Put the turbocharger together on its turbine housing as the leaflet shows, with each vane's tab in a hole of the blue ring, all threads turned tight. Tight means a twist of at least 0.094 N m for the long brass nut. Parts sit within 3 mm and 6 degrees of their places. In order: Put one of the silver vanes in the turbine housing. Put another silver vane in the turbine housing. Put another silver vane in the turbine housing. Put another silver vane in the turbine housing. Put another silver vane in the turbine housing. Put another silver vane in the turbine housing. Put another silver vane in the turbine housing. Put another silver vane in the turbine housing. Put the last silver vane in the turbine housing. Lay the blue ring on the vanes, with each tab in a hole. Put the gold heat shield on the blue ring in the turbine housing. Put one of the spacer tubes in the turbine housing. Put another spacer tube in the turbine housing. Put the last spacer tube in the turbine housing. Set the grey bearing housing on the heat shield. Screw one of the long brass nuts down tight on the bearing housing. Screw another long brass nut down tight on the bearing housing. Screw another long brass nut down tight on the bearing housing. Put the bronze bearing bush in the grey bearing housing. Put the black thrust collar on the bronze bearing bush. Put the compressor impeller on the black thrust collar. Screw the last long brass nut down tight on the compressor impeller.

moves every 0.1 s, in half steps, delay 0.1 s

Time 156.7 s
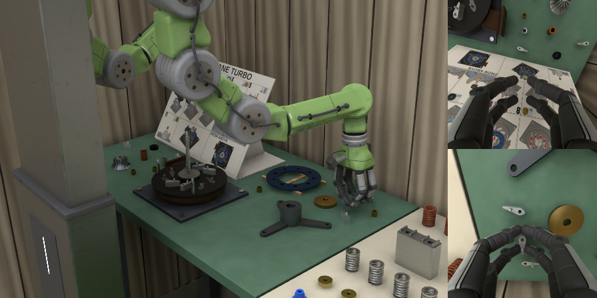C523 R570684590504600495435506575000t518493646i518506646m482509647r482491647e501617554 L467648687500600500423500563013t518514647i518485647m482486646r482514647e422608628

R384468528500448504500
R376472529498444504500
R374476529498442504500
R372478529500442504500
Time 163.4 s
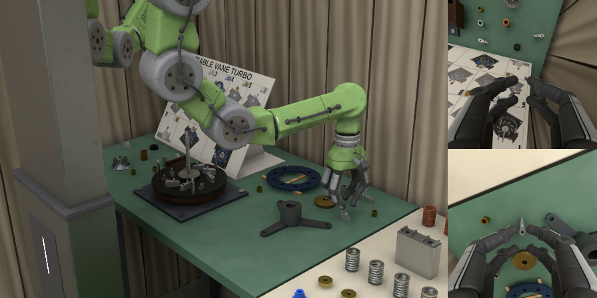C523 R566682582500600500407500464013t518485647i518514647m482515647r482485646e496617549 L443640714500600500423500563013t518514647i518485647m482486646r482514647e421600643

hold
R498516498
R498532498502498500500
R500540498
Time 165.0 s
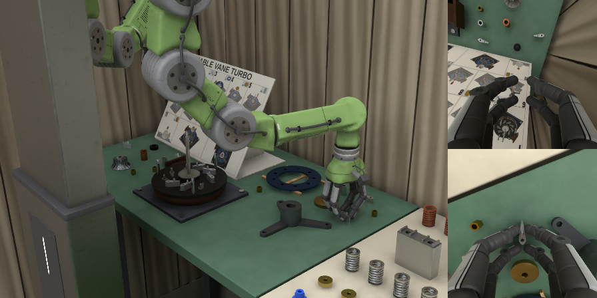C523 R566690582500600501407500463004t518490647i518510648m482508647r482491647e496618549 L443640714500600500423500563013t518514647i518485647m482486646r482514647e421600643

Rt500502499i500497499m500498500r500503500
Rt500506498i500491497m500495497r500504498
Rt500509496i500486495m500490494r500509495
Rt500511495i500484493m500487493r500512493
hold
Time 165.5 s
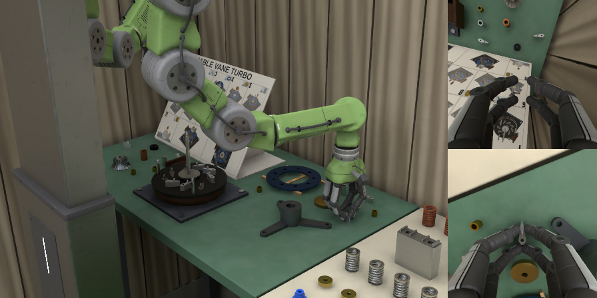C523 R566690582500600501407500463002t518491647i518509647m482505646r482493646e496618549 L443640714500600500423500563013t518514647i518485647m482486646r482514647e421600643

hold
R500472498r500511495
R500442498
R498406498
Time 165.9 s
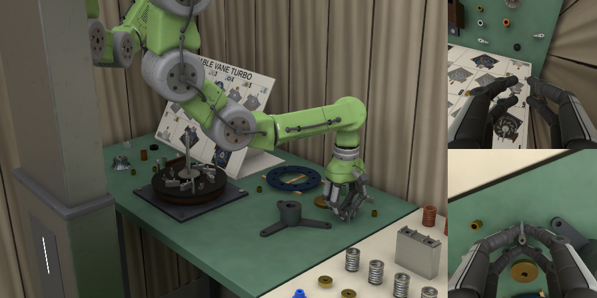C523 R566687582500600501407501463002t518491647i518509647m482505646r482494645e496617548 L443640714500600500423500563013t518514647i518485647m482486646r482514647e421600643

R496384500
R496370504
R495366508498498502500
R489368517
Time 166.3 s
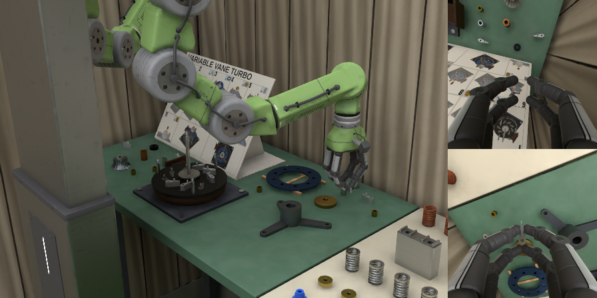C523 R565663582501600501407501463002t518491647i518509647m482505646r482494646e496610549 L443640714500600500423500563013t518514647i518485647m482486646r482514647e421600643

R480374530498496502500
R463412561498494502500
R448452591500490502500
R435482610500488502500
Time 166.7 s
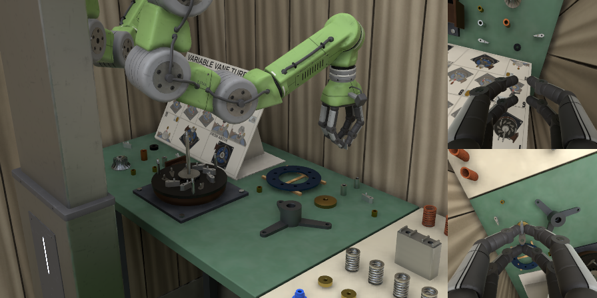C523 R560642592501600500408501460002t518491647i518509647m482505646r482494646e497602553 L443640714500600500423500563013t518514647i518485647m482486646r482514647e421600643

R432492614500488502500e493486541 Le500502502
R425496613500488500500
R419498603502488500500
R398498571502486502500
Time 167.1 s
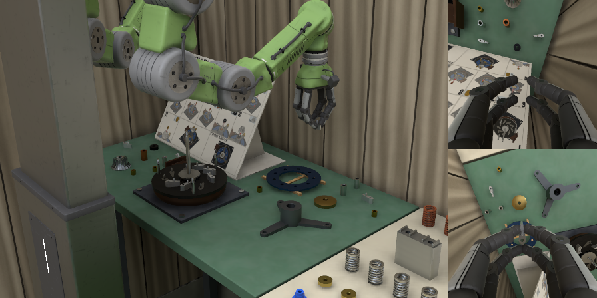C523 R546640615501600499412500452002t518491647i518509647m482505646r482494646e495600562 L443640714500600500423500563013t518514647i518485647m482486646r482514647e421600643

R379498535502486502500
R366500505502484502500
R363500492502484502500
R364500488500484502500
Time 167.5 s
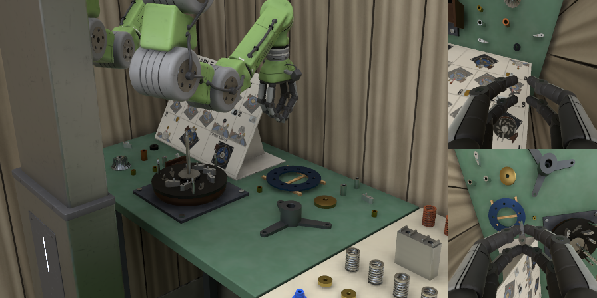C523 R521640622501600500418501443002t518491647i518509647m482505646r482494646e484602556 L443640714500600500423500563013t518514647i518485647m482486646r482514647e421600643

R364500488500486502500
R365500490500486502500
R365500490500486502500
R365500490498484502500
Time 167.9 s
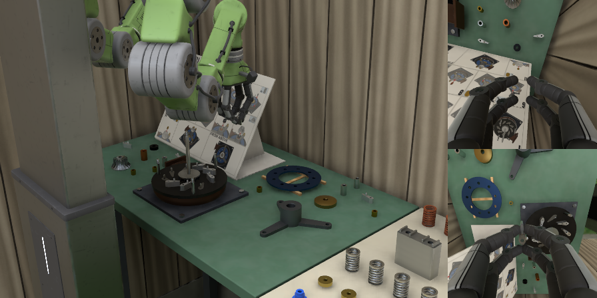C523 R493640621501600501424501435002t518491647i518509647m482505646r482494646e477604548 L443640714500600500423500563013t518514647i518485647m482486646r482514647e421600643

R364502488498484502500
R364504488500486502500
R370516487500486504500
R401554490500488504500
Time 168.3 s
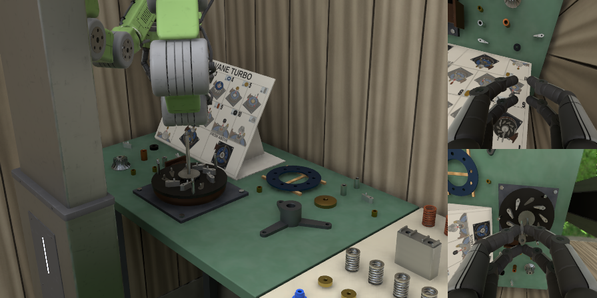C523 R465641619502600501431502427001t518491647i518509647m482505646r482494646e474606547 L443640714500600500423500563013t518514647i518485647m482486646r482514647e421600643

R435596494500492502500
R465620495
R484618497
R494596497
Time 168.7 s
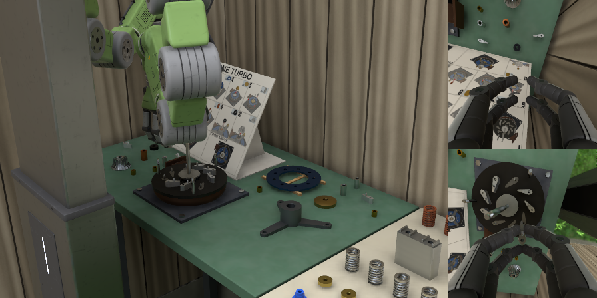C523 R453661618501600500435501424001t518491647i518509647m482505646r482494646e473619546 L443640714500600500423500563013t518514647i518485647m482486646r482514647e422600643

R498568496 L500498496
R500536496502500502500
hold
hold
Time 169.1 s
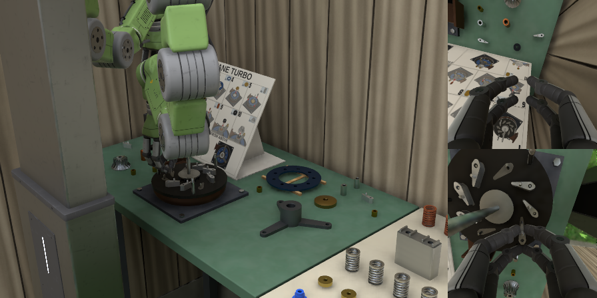C523 R453673618501600500435500424001t518491647i518509647m482505646r482494646e473622545 L443640714500600500423500563013t518514647i518485647m482486646r482514647e421600643

hold
hold
hold
R502502496
hold
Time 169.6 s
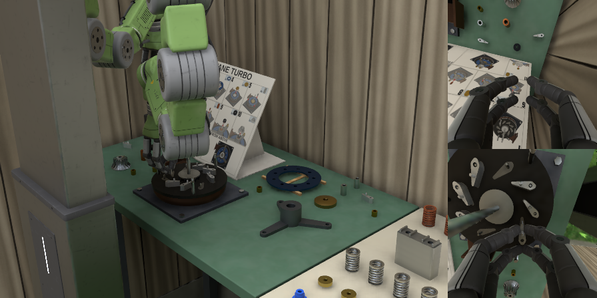C523 R453673618500600500435500424001t518491647i518509647m482505646r482494646e473622544 L443640714500600500423500563013t518514647i518485647m482486646r482514647e421600643

hold
hold
R500502496
R500504496
R500506496
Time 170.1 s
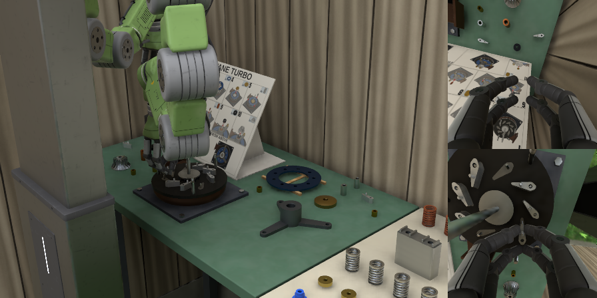C523 R453674618500600500435500424001t518491647i518509647m482505646r482494646e474622544 L443640714500600500423500563013t518514647i518485647m482486646r482514647e421600643

R498506498
R498506498
R500506498
R500508496
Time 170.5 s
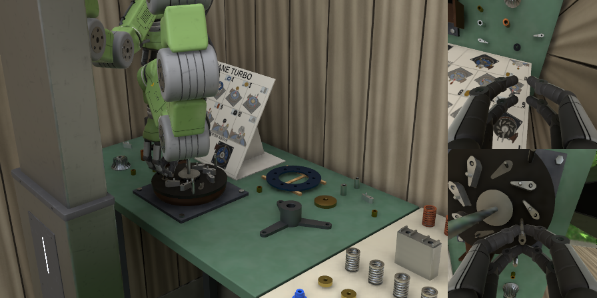C523 R453675618500600500435500424001t518491647i518509647m482505646r482494646e474622544 L443640714500600500423500563013t518514647i518485647m482486646r482514647e421600643

R500510496
R500512498
R500512498
hold
